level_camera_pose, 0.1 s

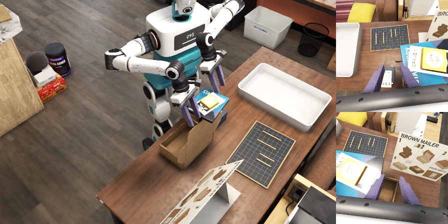R 110 1061 868, 33 91 -24, -56 -1 -83, 49. L 245 1062 1068, 35 91 -21, -55 1 -84, 49. Base. Camera 1408, 0 76 65, 100 0 0
R528765467533591476444499417049 L561765517535591479445501416049 B500500500

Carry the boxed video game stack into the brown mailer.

R528765468534591477445500416050 L561765516534591478445500417051 B499500499
